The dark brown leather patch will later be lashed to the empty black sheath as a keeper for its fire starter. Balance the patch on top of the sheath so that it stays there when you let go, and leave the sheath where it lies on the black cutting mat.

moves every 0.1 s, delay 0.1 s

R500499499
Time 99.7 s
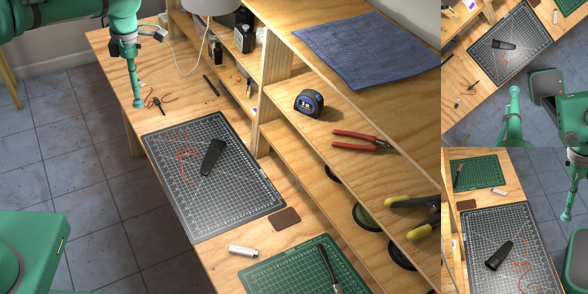C547 R447682462500600500495500400040e389589387

R502502498
R504507497
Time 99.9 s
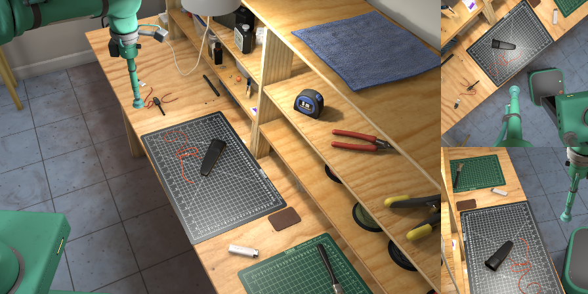C547 R447682462500600500495500400040e389589387

R508516494
R514526491
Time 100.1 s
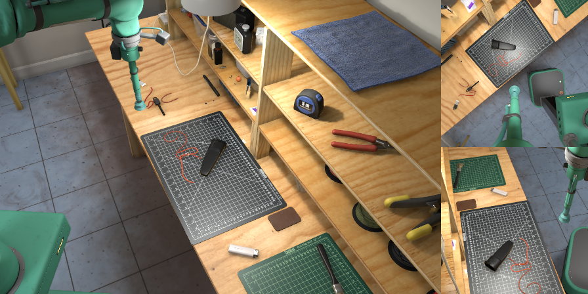C547 R449685461500600500495500400040e390590388

R520534488
R525539485501500499500
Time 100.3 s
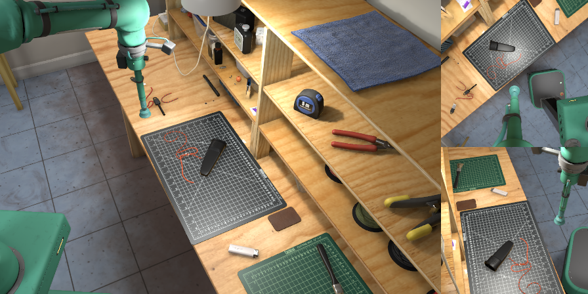C547 R453693459500600500495500400040e393591389

R530536482
R535531479
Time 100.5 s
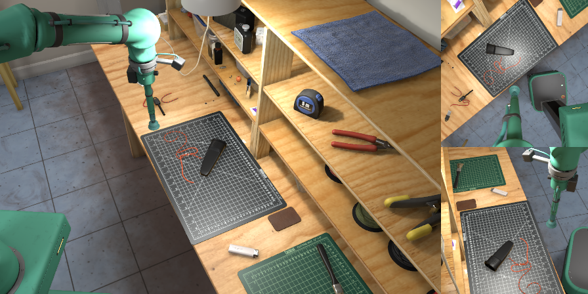C547 R460701456500600500495500400040e397593389

R539525477
R542520476500500498500
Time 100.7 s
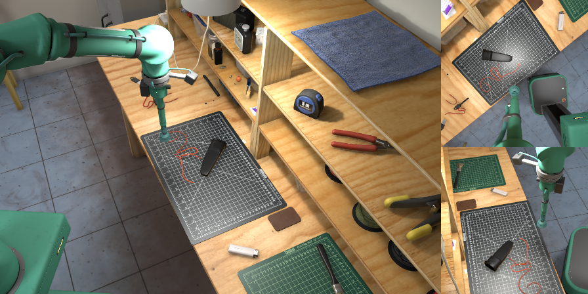C547 R468708451500600500495500400040e402595390

R544515475
R544511474
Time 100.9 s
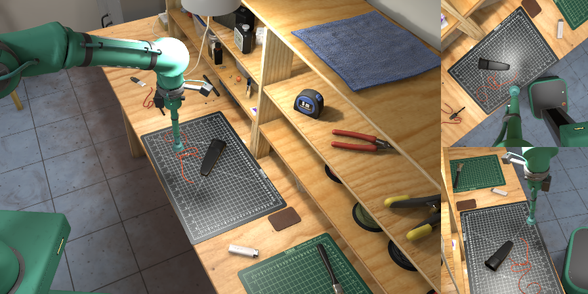C547 R478711446501600500495501400040e407598390

R545508474501500498500
R545507474
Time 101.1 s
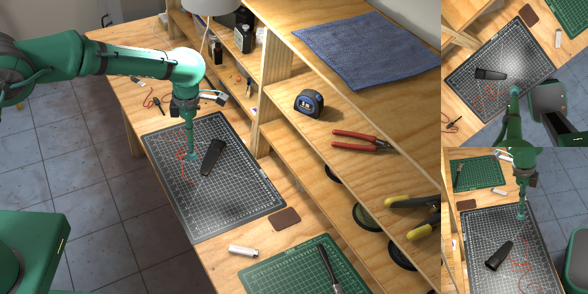C547 R488713440501600501495501400040e413601389

R545506474
R545506474
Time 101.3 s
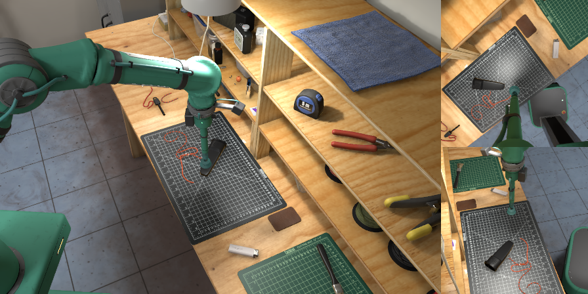C547 R498715435502600502495502400040e419604388

R545506474500500498500
R545507474
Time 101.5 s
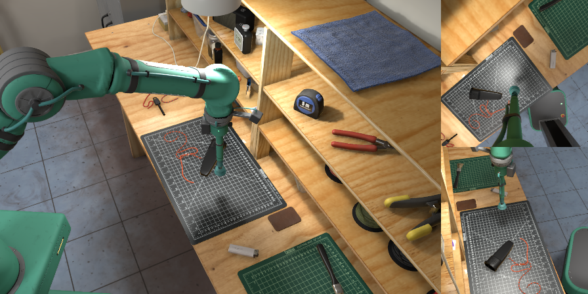C547 R508717429502600502495502400040e425608387

R545507474
R544509474
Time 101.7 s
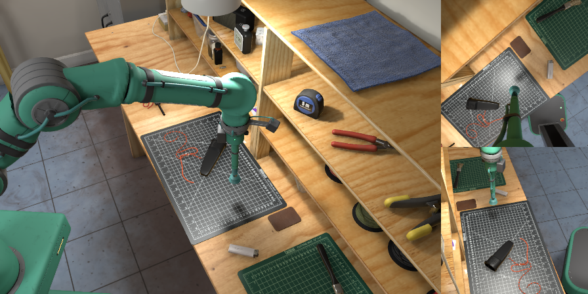C547 R518719424502600502495502400040e432613386

R544511475501500498500
R544513476
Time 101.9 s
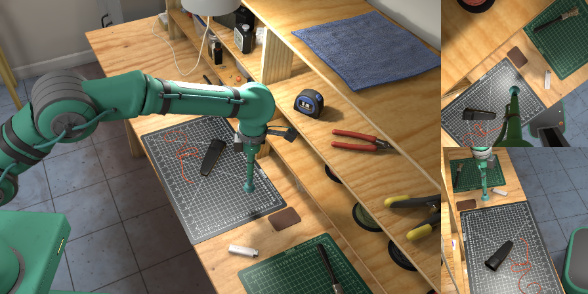C547 R528721419503600502495502400040e438619384

R539517478
R532520482
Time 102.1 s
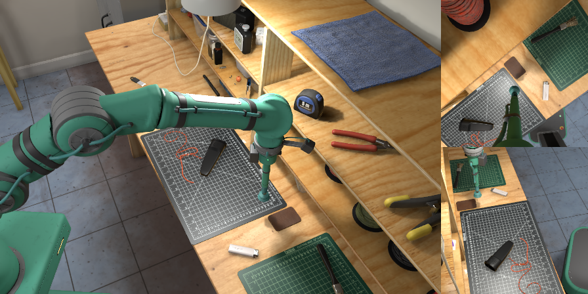C547 R537725414503600503495503400040e445626383

R521519488
R511514493
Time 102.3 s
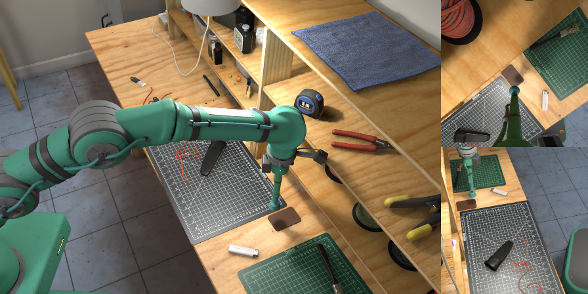C547 R542730411503600503495503400040e449632382

R503508498
hold
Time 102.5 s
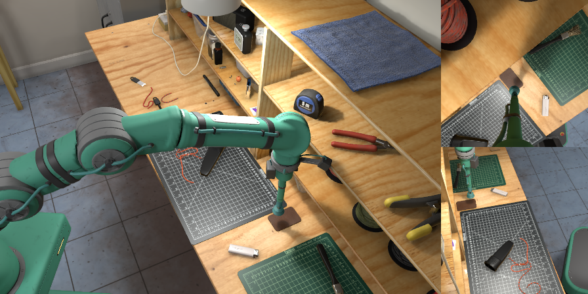C547 R543732411503600503495503400040e450634382

hold
R499498499
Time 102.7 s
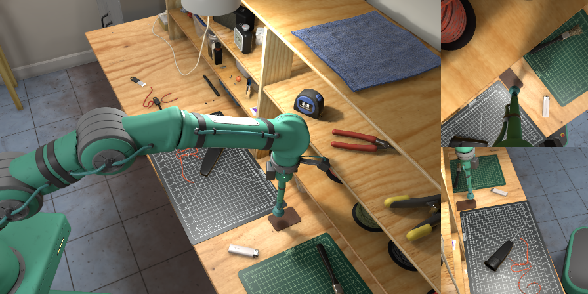C547 R543732411504600502495503400040e450634382

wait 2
R498497499
hold
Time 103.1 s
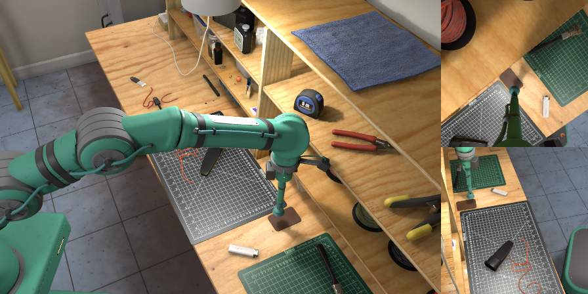C547 R543732411504600502495503400040e450633382

hold
hold
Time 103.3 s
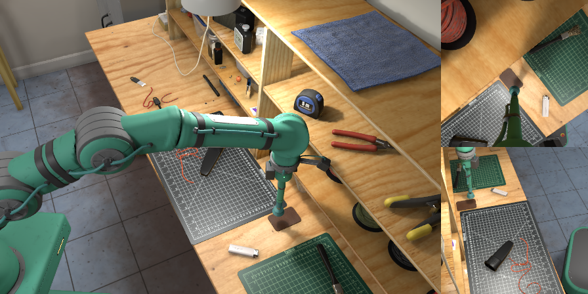C547 R543732410504600502495503400040e450633382

R500503499
R501508499500500499460
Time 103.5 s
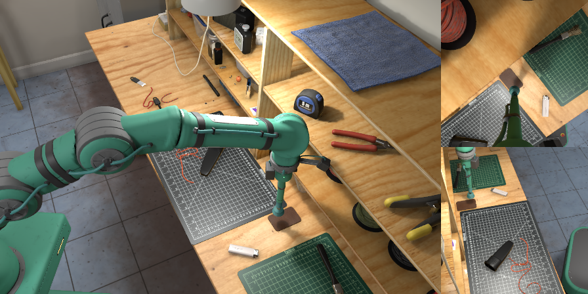C547 R543732410504600502495503400040e450634382

R503515500
R504519501501500498500
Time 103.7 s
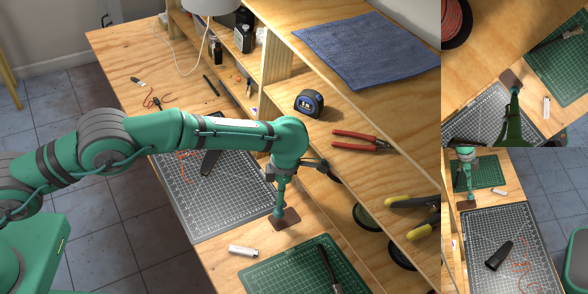C547 R544736410505600502495503400040e451635382

R503519500
R502513499
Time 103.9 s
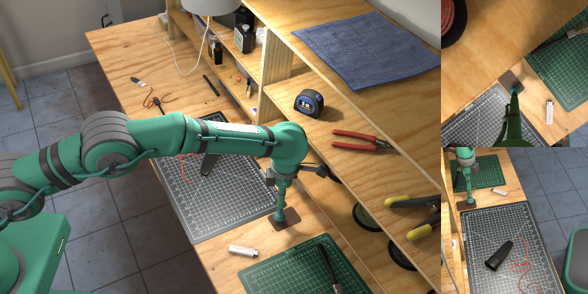C547 R545740411506600503495503400000e451637382

R501509500
R500506500
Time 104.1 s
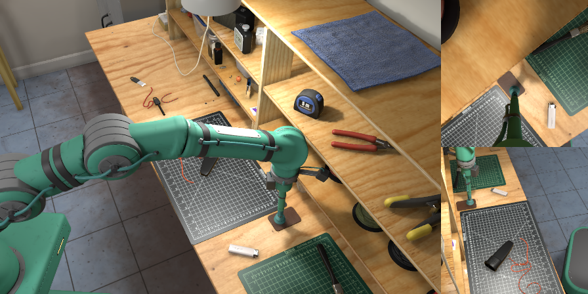C547 R545743411506600503495503400000e452639382

hold
R500500499
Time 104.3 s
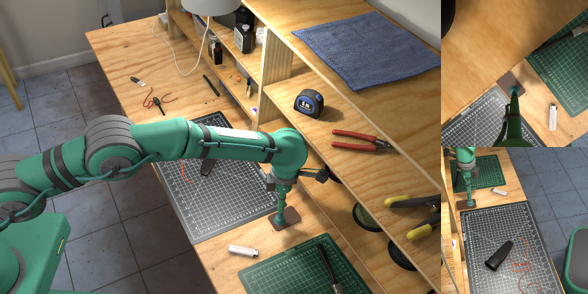C547 R545743411506600503495503400000e452639383

hold
hold
R501495499
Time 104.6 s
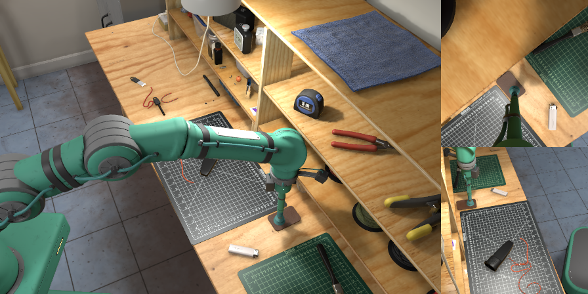C547 R545743411506600503495503400000e452639383

R500488500
R497479502
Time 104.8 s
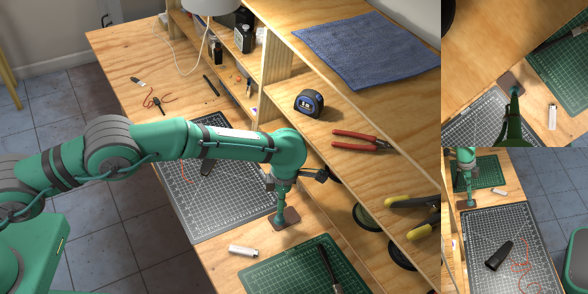C547 R545742411506600503495503400000e452638382

R494475504
R493479505
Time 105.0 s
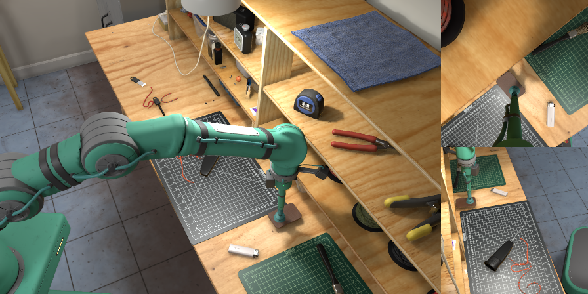C547 R544737411506600503495504400000e450634382

R495487505
R497495503
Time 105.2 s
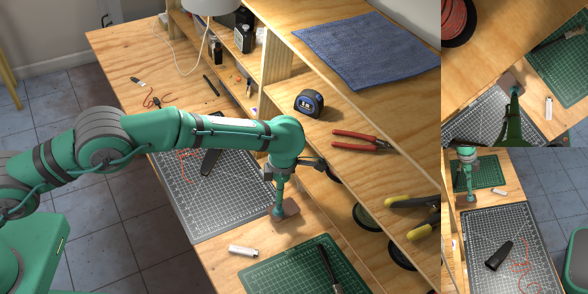C547 R543733412507600503495503400000e449632383

hold
hold
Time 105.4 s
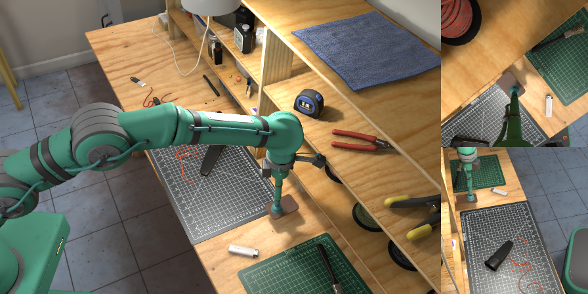C547 R542732413506600503495503400000e448632383

hold
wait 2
R501501500
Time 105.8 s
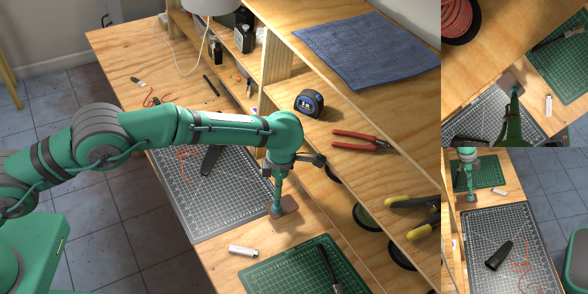C547 R542732413506600503495503400000e448632383

R502501500
hold
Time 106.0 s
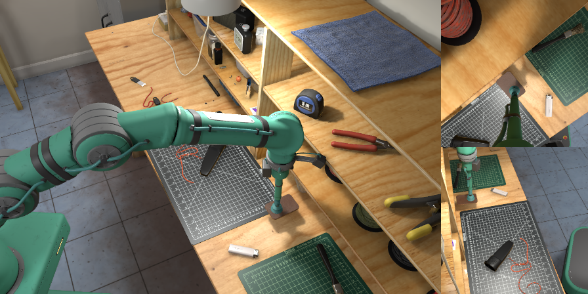C547 R542733413506600503495503400000e449633383

hold
R496498503501499500500
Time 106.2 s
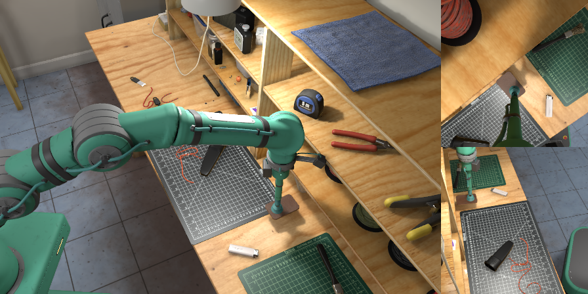C547 R542733413506600503495503400000e449633383

R491496508501498500500
R482493516500494500500
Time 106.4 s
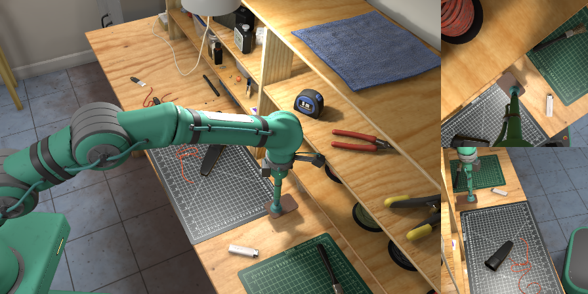C547 R540732415507600504496504400000e447630383

R474492523500491500500
R466492530501488500500
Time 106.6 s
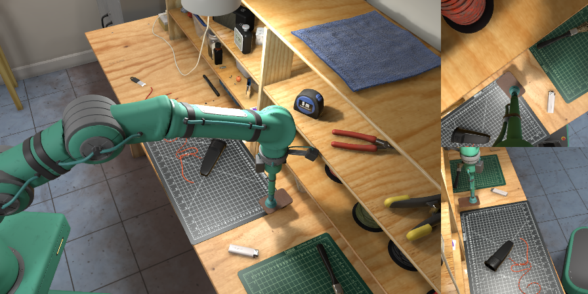C547 R537731418507600504502504400000e446628384

R462494533501485501500
R462496533501483501500
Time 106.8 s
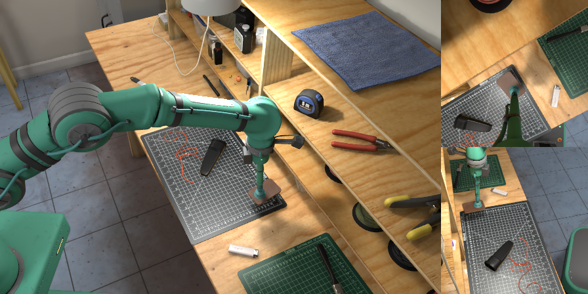C547 R527729427507600505515504401000e438621388

R463498532501482501500
R463499532501482500500
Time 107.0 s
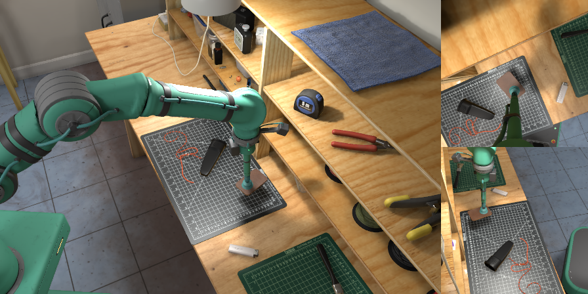C547 R518728434506600507528505404000e433617390

R463500533501483500500
R463501533501483500500
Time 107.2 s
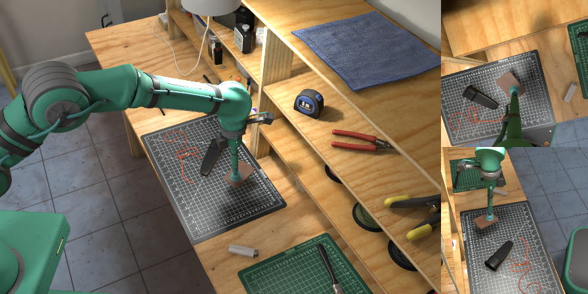C547 R510728441506599508540505409000e428614392

R463503533501484501500
R465505531501486501500
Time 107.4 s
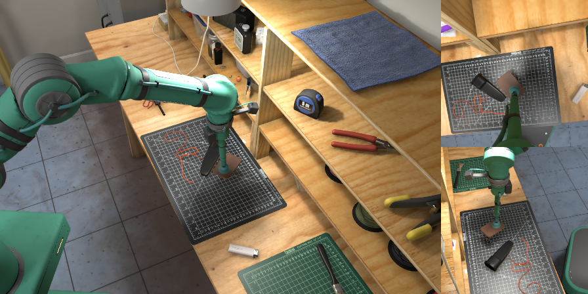C547 R502729448506599509552505414000e424612395

R470507526501489501500
R480509517501493501500
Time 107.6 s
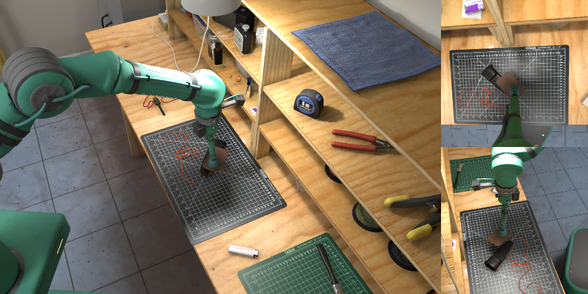C547 R495731454505599510559505419000e421611397

R490508509501497501500
R497505504
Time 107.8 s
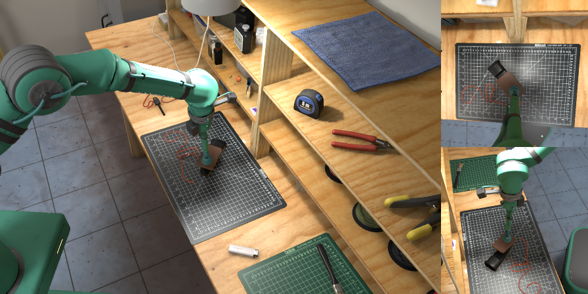C547 R492732457504599510561506421000e421611398

hold
R500500500500500500500
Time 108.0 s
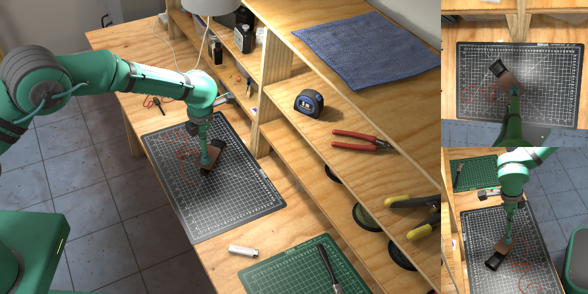C547 R492733457504599511561506421000e421611398

hold
hold
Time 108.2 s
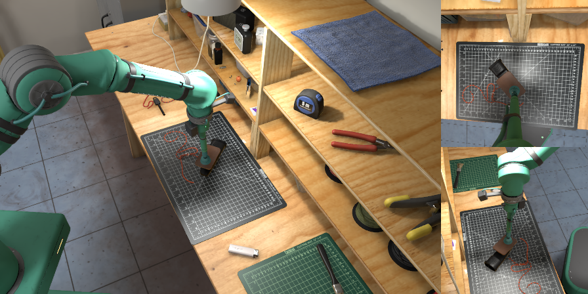C547 R492733457504599511561506421000e421611398

R501505500
R502511501
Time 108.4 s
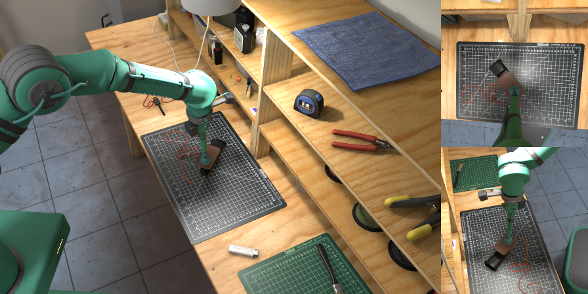C547 R492734457504599511561506421000e421612398

R502514502
R502513502
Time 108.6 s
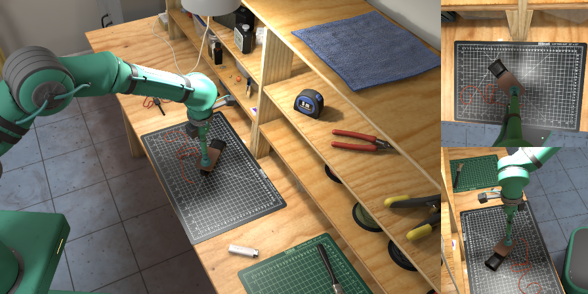C547 R492737458504599511561506421000e422613399

R501510502
R501507501
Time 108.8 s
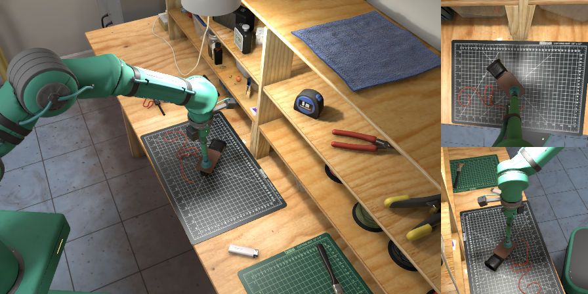C547 R492739458504599511561506421000e423614400

hold
R501502500
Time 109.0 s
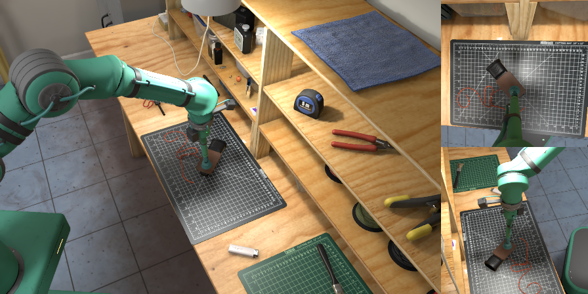C547 R492740458504599511561506421000e423615400

hold
hold
R501501500500500500530
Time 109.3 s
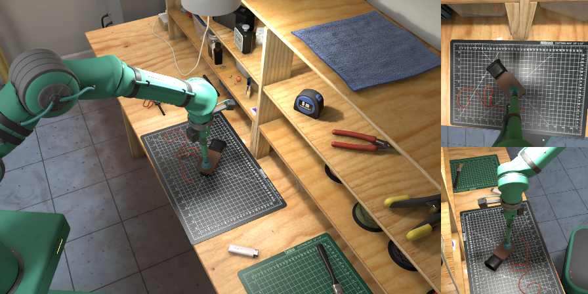C547 R492740458505599511561506421000e423615400

hold
hold
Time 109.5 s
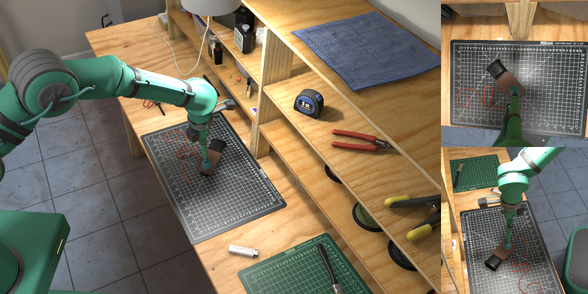C547 R492740458505599511562505421000e423615400

hold
R500500499
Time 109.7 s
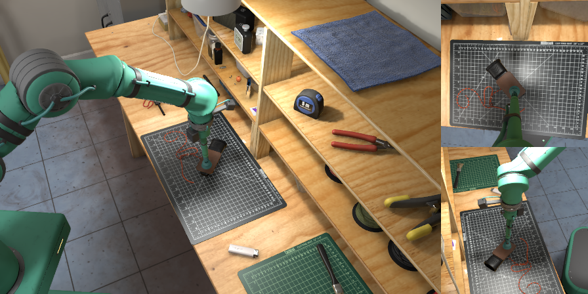C547 R492740458504599511561506421040e423615400

hold
R499498499
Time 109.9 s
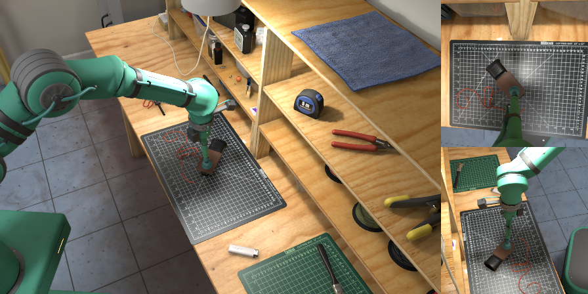C547 R492740458505599511561506421040e423615400

R499496498
R499491498
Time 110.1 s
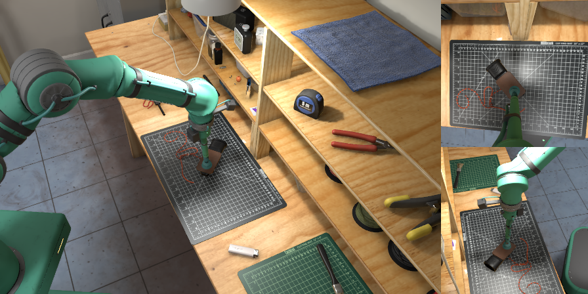C547 R492740458504599511561506421040e423614400

R499485498
R499476498
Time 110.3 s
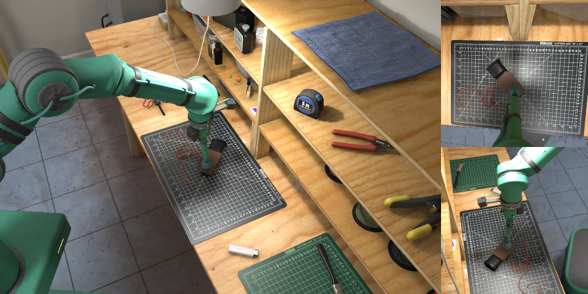C547 R492738458504599511561506421040e422614400

R499467497
R499463498
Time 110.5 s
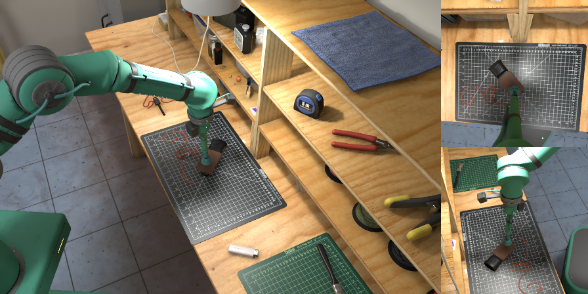C547 R492730458505599511561506421040e420610398

R499465498
R500471499
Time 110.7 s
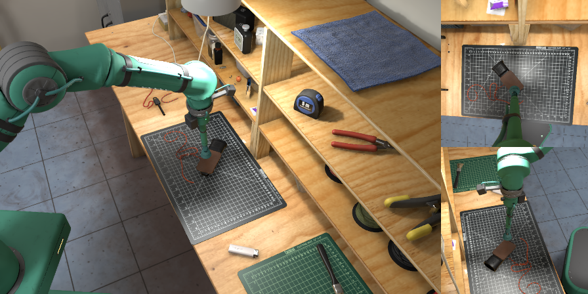C547 R492723457505599511561506421040e418608396

R500480499
R499489499
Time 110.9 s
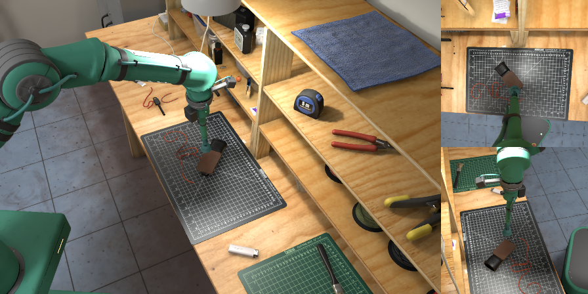C547 R492718457505599511561506421040e417606395

hold
hold
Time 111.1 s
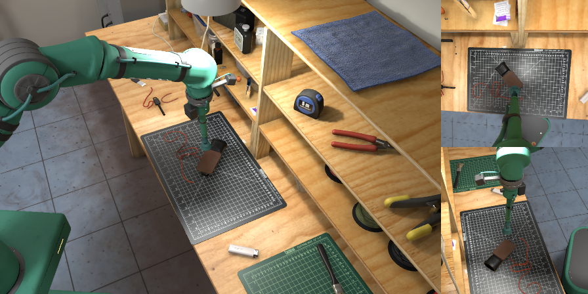C547 R492717457505599511561506421040e417606395

hold
hold
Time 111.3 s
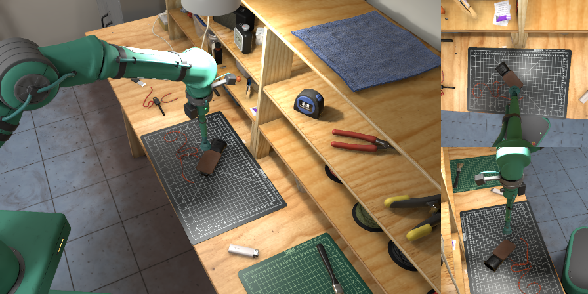C547 R492717457504599511561506421040e417606395

hold
R499498499
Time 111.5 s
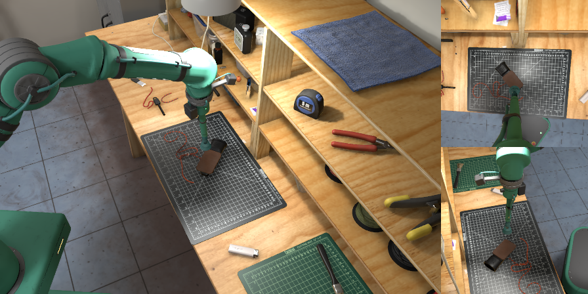C547 R492717457504599511561506421040e417606395

hold
R499498499
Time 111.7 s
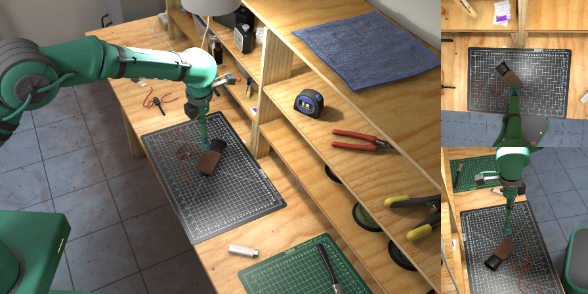C547 R492717457504599511561506421040e417606395

hold
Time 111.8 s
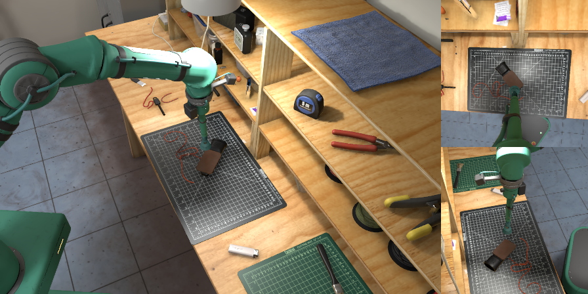C547 R492717457504599511561506421040e417606395

hold
hold
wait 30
done
